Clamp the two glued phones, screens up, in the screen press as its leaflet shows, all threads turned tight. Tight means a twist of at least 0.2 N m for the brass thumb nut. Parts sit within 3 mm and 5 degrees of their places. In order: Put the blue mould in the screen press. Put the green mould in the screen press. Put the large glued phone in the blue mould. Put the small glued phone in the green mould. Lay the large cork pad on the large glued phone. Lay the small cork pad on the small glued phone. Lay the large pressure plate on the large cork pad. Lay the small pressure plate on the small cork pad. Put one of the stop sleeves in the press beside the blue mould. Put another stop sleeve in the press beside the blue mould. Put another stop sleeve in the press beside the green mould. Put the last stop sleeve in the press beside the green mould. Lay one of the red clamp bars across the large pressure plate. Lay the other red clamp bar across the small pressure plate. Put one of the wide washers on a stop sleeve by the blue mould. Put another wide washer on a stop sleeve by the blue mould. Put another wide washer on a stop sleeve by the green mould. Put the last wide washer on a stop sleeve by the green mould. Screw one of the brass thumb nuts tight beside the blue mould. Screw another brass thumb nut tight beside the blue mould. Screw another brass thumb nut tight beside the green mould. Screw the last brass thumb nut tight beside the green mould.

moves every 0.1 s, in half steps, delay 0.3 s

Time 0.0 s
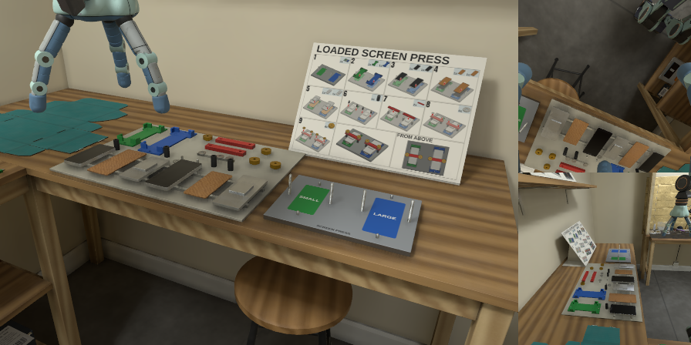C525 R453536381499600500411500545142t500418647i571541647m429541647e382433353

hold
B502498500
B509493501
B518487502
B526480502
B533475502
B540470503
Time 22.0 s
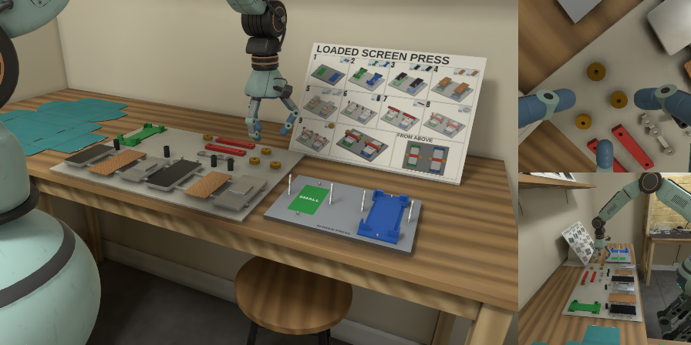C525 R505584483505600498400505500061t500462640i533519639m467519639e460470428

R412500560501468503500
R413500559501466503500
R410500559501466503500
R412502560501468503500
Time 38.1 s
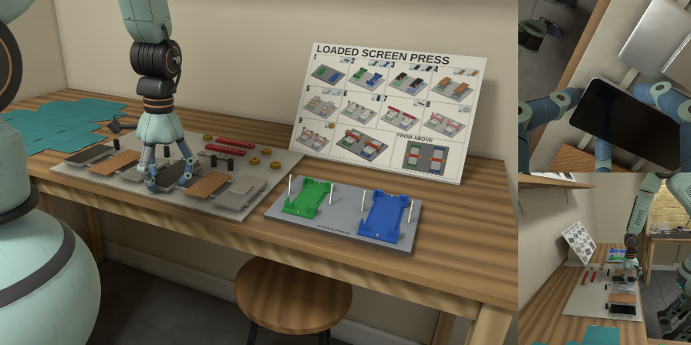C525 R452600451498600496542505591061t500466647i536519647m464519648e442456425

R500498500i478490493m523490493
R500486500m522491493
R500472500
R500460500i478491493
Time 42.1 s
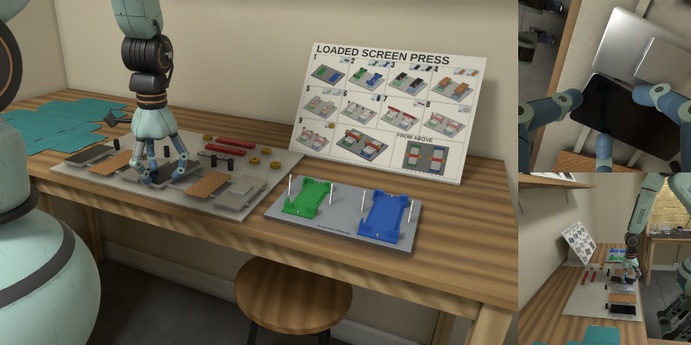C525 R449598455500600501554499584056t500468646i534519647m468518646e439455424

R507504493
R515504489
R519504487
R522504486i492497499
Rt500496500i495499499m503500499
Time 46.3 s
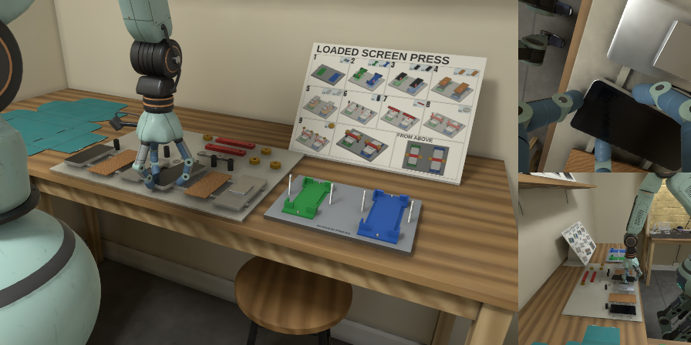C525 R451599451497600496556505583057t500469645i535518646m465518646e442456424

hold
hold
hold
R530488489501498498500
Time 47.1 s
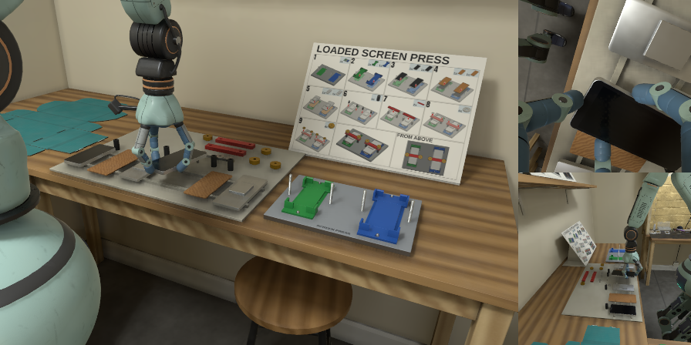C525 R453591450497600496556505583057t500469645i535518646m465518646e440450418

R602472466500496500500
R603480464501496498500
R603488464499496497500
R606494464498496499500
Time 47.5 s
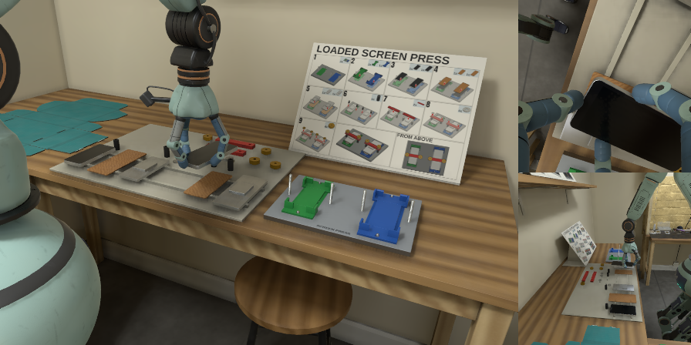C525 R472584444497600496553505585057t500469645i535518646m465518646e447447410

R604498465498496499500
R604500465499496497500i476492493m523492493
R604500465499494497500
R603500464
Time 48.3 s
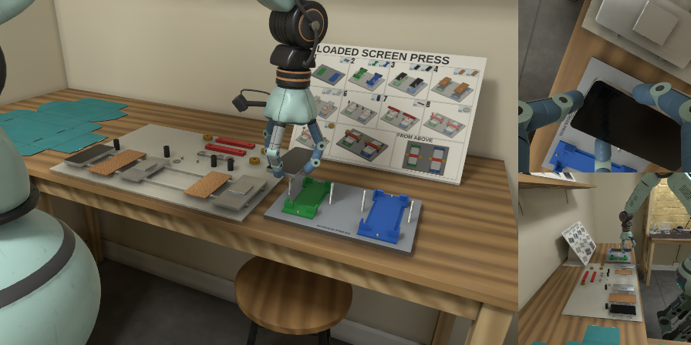C525 R517581428497600496547505588057t500469645i535518646m465518646e468454402

R603500467500496500500
R592504469500496500500
R580512473501496498500m524493493
R554534482
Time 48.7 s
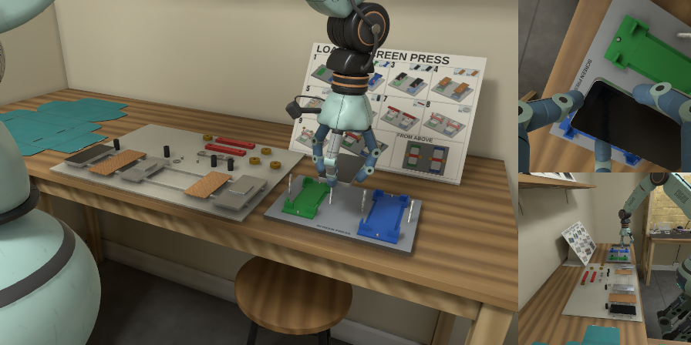C525 R540581420497600496545505589057t500469645i535518646m465518646e480463398

R528556491
R509562497
R502552501
R499528502
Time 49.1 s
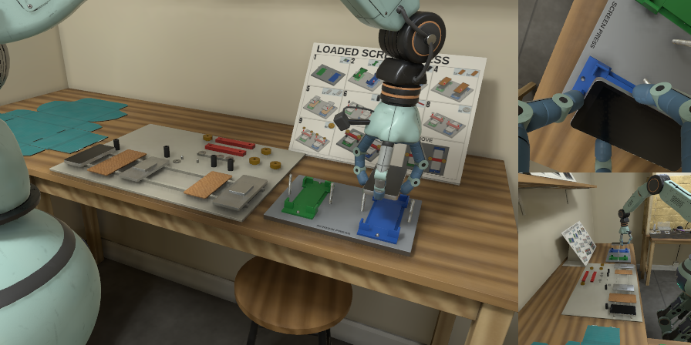C525 R557584414496600496542505590057t500470645i535518646m465519646e490474395

hold
hold
Rt500509497i475492492
hold
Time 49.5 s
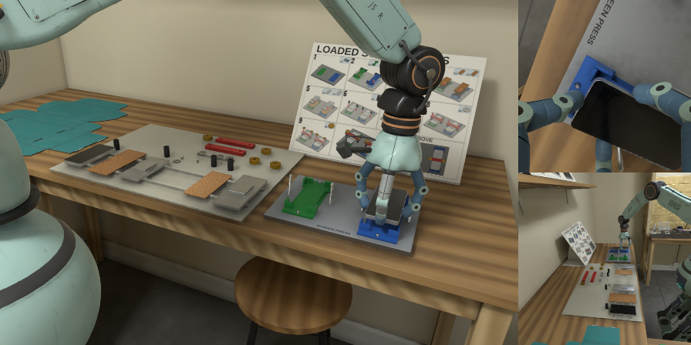C525 R558595413497600496542505590057t500470645i535518646m465519646e494481396

R500502500
R500506500
R500510500498500499500
R499514502
R499516502
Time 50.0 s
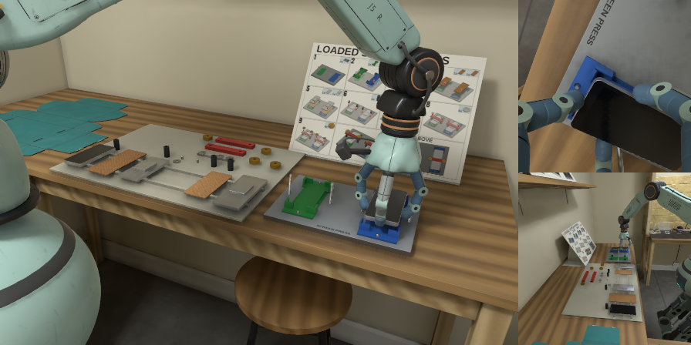C525 R558596413497600496542505590057t500470645i535519646m465519646e494481396

R500516500
hold
R500502500
Rt500508498i475493492
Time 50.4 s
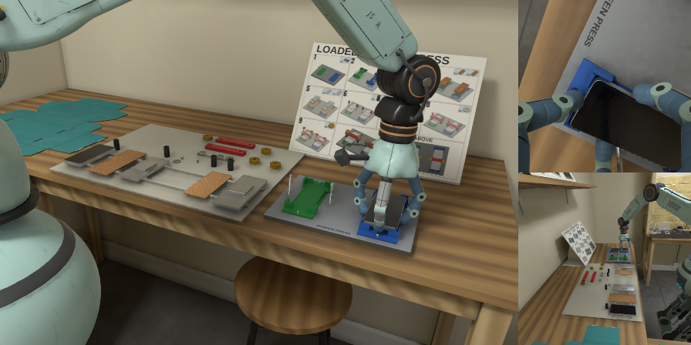C525 R558599414497600495542506590057t500470645i535519646m465519646e495482397

hold
Rt500506498i482493495m518493495
Rt500502499i493498499m506498499
Rt500499500i501500500m499501500
Rt500497500i503501500m498502500
Rt500495500i504502500m496502500
Rt500486501i506504500m495504500
Rt500483502i504504500
Rt500480502i500501500m500501500
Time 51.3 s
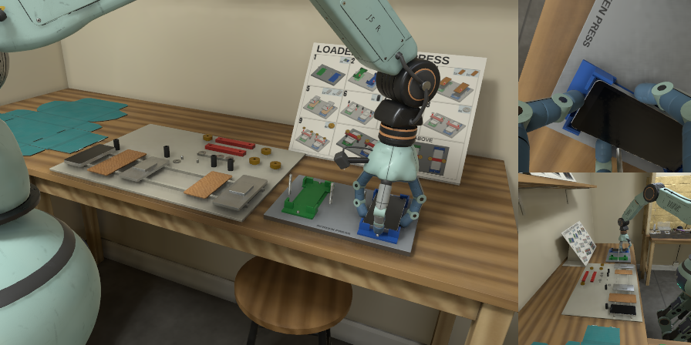C525 R558600414498600495542505590061t500469645i537520647m463520647e495483397

R501502498t500489501i498500500
Rt500500501
Rt500505500
Rm501500500
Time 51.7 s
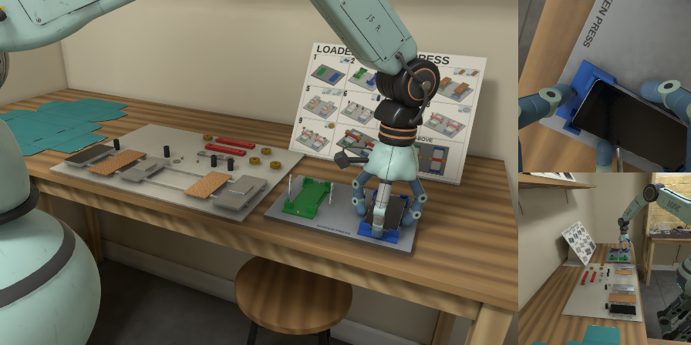C525 R558600414497600495542505590078t500454646i541523647m459523647e495483397

hold
hold
R500496500
R500472500
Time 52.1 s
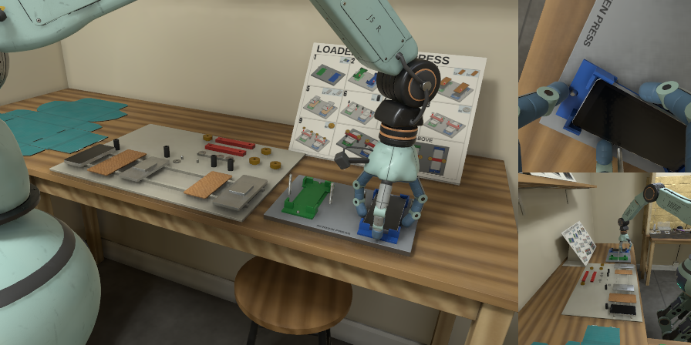C525 R558600413497600495542505590075t500455646i539523647m460523647e495483397

R500444500t500504500i497498500m503498500
R497424501t500508499i489494498m511494498
R491422503t500503500i497498500m503498500
R469442513t500511498i486492497m514492497
R445464523t500498501i503502501m497502501
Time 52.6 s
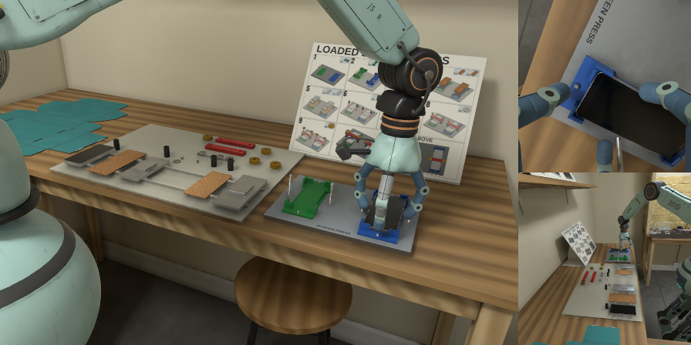C525 R559594414498600495542505590074t500455646i539522647m461523647e493480396

R421484530
R406496534
R402500536
R401500538
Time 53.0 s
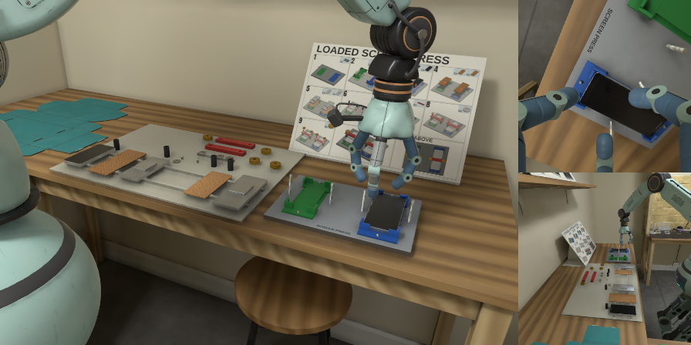C525 R552581416498600495542505590052t500464645i529517645m471517645e486469396

R401500538
R398500538
R399500537
R401500538
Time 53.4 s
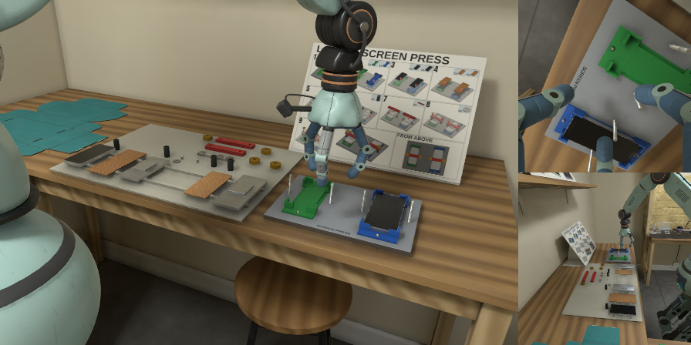C525 R531580424498600495542505590067t500459647i536521647m464521647e475459400

R401500538
R398500538
R398500538
R401500538
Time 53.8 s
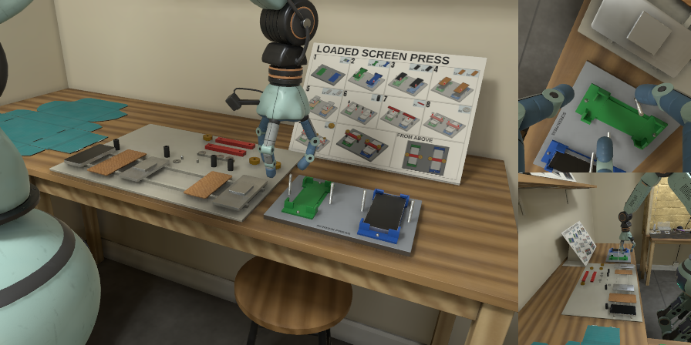C525 R509580432498600495542505590067t500459647i536521647m464521647e463452404

R401500538
R399500540
R399500537
R399500537
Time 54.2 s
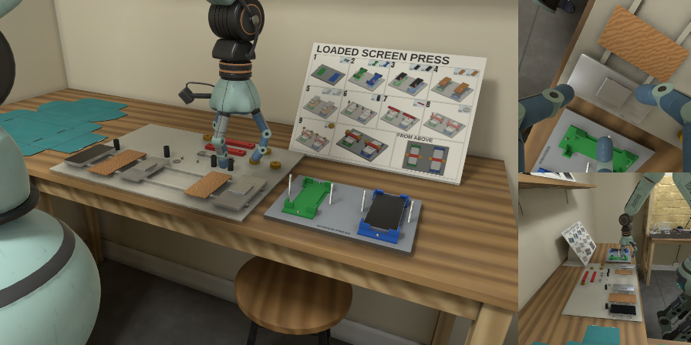C525 R487581441498600495542505590067t500459647i536521647m464521647e452448408

R401500538
R398500538
R401500538
R399500537
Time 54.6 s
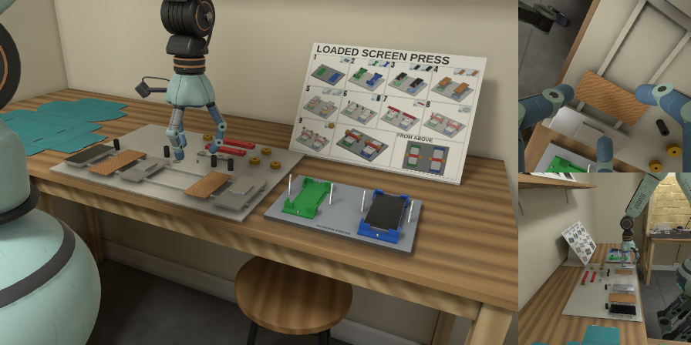C525 R465580449499600495542505590067t500459647i536521647m464521647e442446411

R398500538
R399504540
R402510536
R399518537
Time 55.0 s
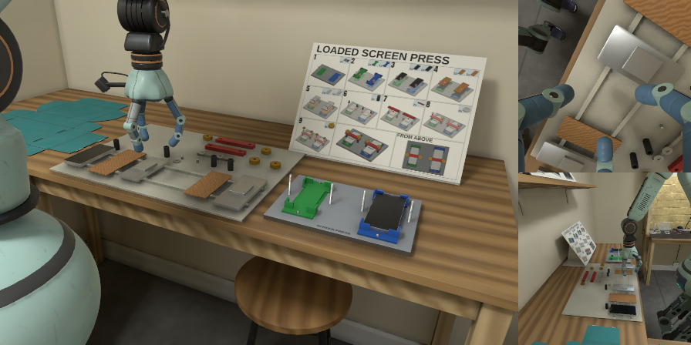C525 R444581458499600495542505590067t500459647i536521647m464521647e433446415

R403524537
R404530536
R411532533
R419532532
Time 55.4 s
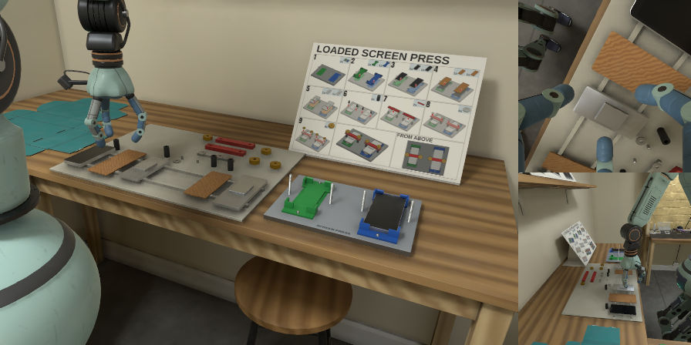C525 R422583466499600495542505590067t500459647i536521647m464521647e423448421

R437526524
R453520516
R477510508
R493502503
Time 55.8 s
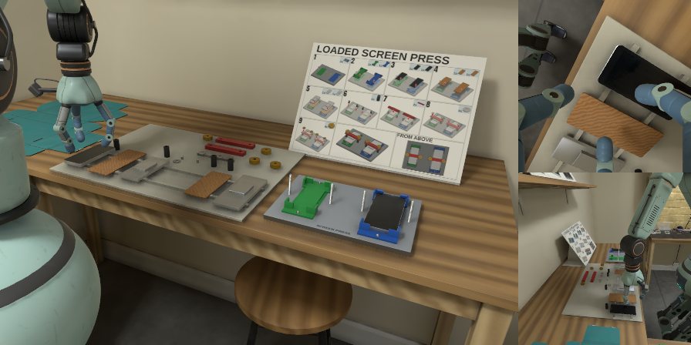C525 R403589474499600495542505590067t500459647i536521647m464521647e413455429

hold
R500500500
R500504500
R503520499502498501500
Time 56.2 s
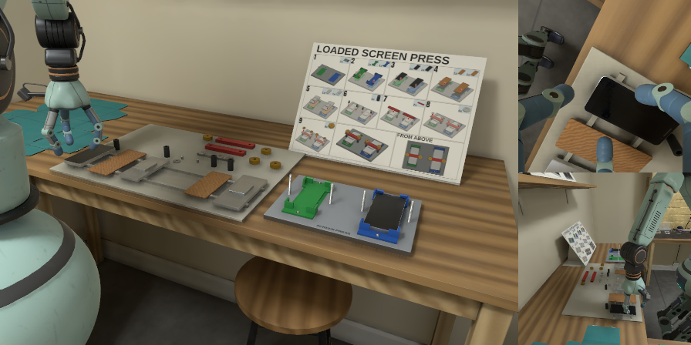C525 R396592476499600495542505590067t500459647i536521647m464521647e410458431

R504536498
R504540498
R501532498
R500518500
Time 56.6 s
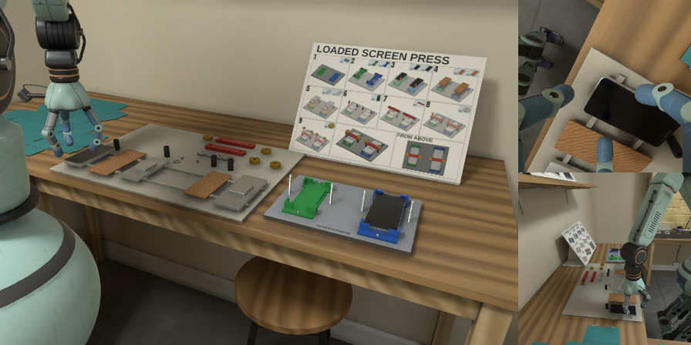C525 R396593476498600496542505591067t500459647i536521647m464521647e410459432

hold
hold
Rt500506500i495497500m505497500
Rt500512500i490494500m510494500
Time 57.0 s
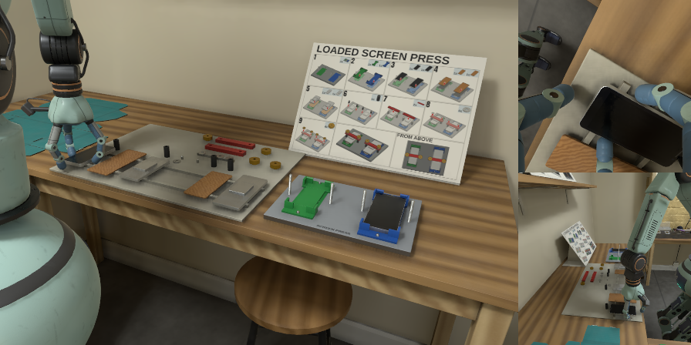C525 R397600476498600496541505591067t500459647i536521647m464521647e410463436

Rt500513500i490494500m510494500
Rt500513500i500501500m499501500
Rt500513500
Rt500502499i492498498m508497498
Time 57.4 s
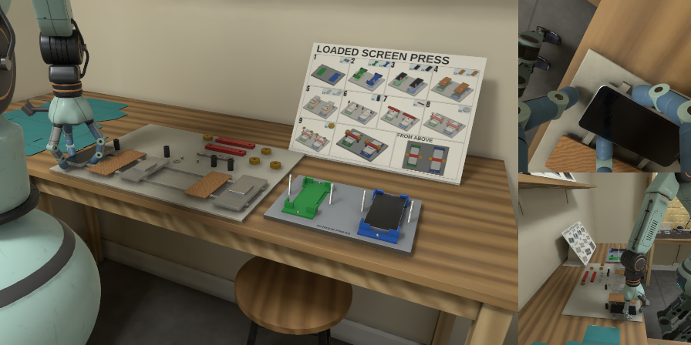C525 R397600476498600496542505591057t500466647i533518647m467518647e410463436

Rt500504497i483490495m518490495
Rt500508494i475485490m526485490
R500498500t500511494m525488491
R500486500i476491491m524491491
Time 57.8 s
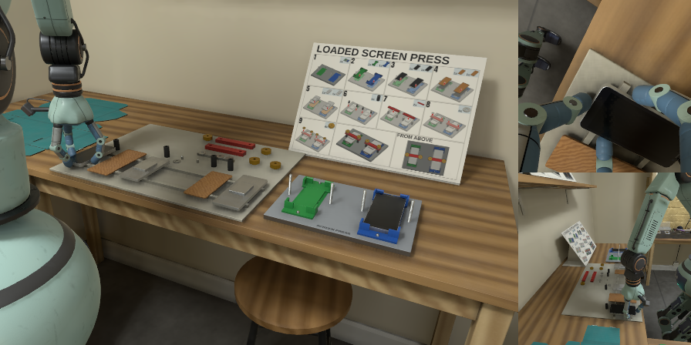C525 R397600476498600496542505591051t500476647i533519647m467518647e410463436

R500472500
R500460500
R500456500
R500472500
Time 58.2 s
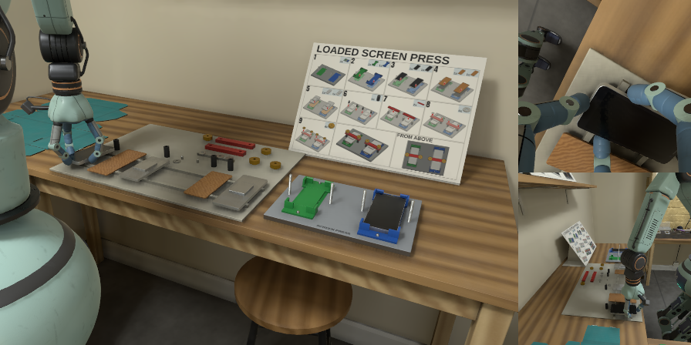C525 R397598476498600496542505591048t500476645i532515646m468515647e410462435

R500490500
hold
hold
R528488491
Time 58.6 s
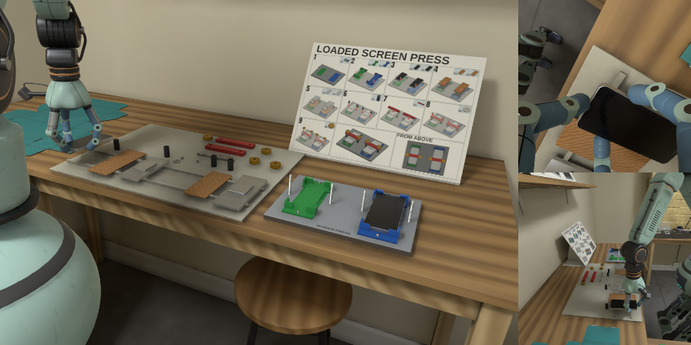C525 R397591476498600496542505591047t500476645i532515646m468515647e410457431

R560476481t500510496i475492491m525492491
R583468472
R593466467
R598468468
R599474466
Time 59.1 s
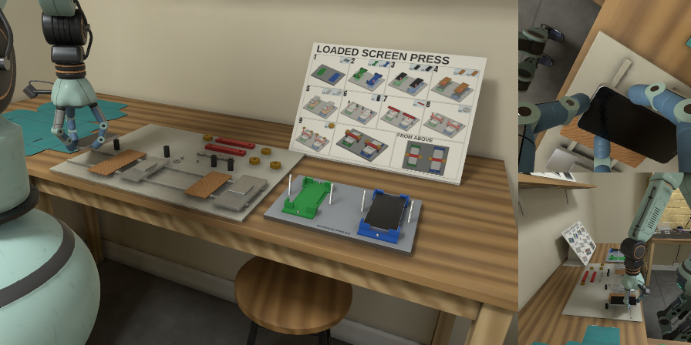C525 R403589474498600496541505591047t500476645i532515646m468515647e414455428

R600482465
R604486465
R604494465
R604498465
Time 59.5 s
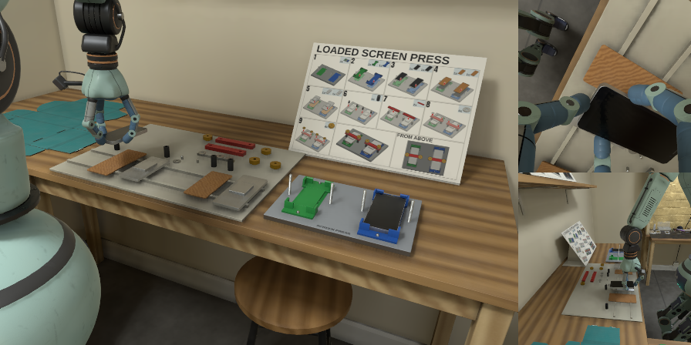C525 R423583466497600496541505591047t500476645i532515646m468515647e424448420

R602500466
R606500464
R606500464
R604500465i475493491m525493491
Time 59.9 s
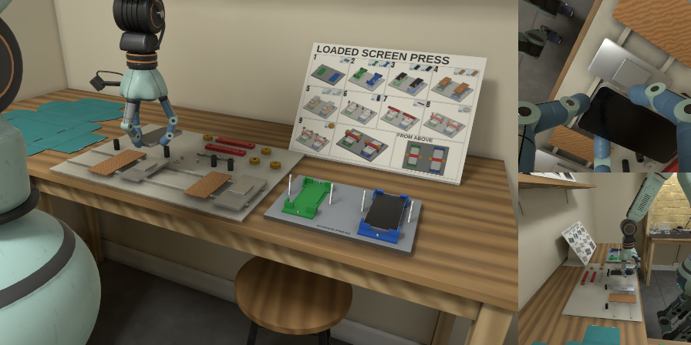C525 R445581459497600496541505591047t500476645i532515646m468515647e434446415

R602500466
R604500465
R602500466
R602500466
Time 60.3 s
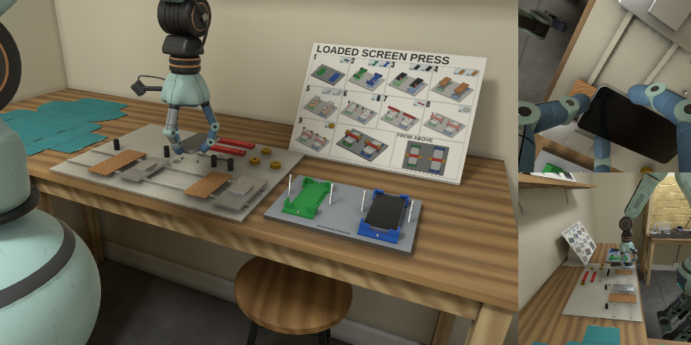C525 R467581451496600496541505591047t500476645i532515646m468515647e444447412

R603500467
R604500465t500509497m526493491
R604500465
R602500466
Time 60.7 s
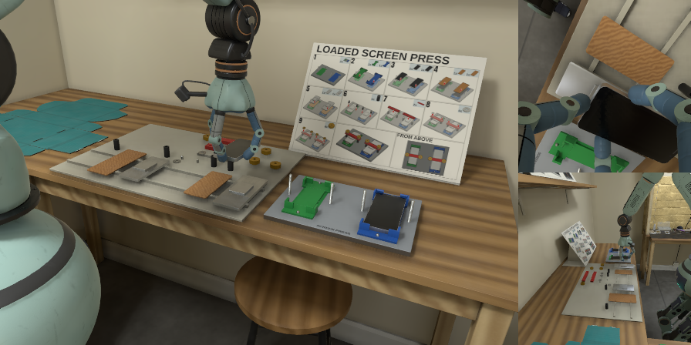C525 R490581443497600496541505591048t500476645i532516646m468516647e454449408

R593504467
R578512472
R551534482
R527556492
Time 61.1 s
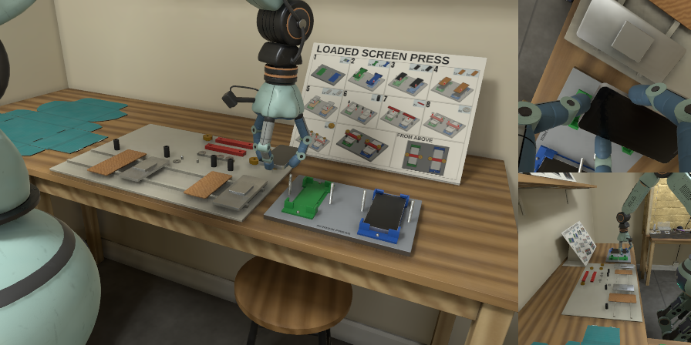C525 R512581435496600496542505591048t500476645i532516646m468516647e466454405

R509562497t500508497i474493491
R503550499
R500528500
hold
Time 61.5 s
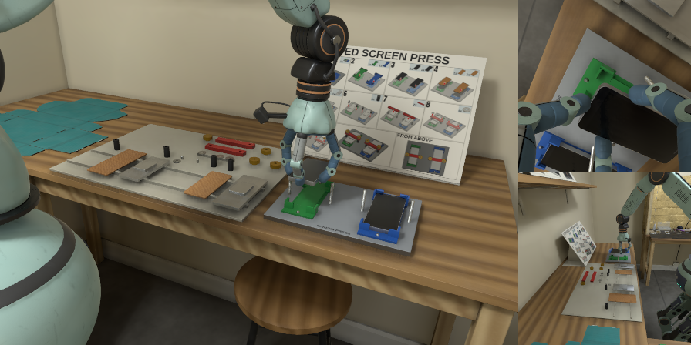C525 R524588431497600496542505591048t500476645i532516646m468516647e475462405

hold
hold
R498502499
R497506498
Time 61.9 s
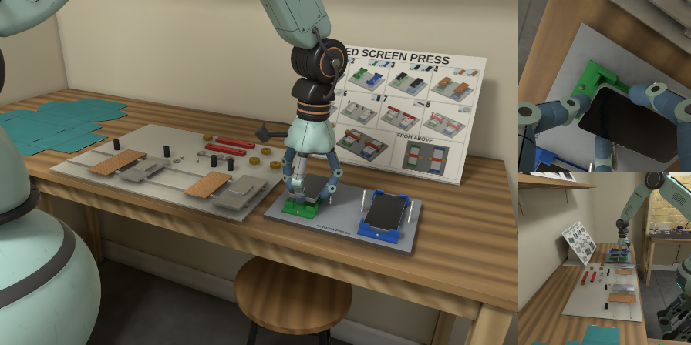C525 R525595431497600496542505591048t500476645i532516646m468516647e478466407

R497512498
R500514500t500507498i473494491
R500516500
R500516500
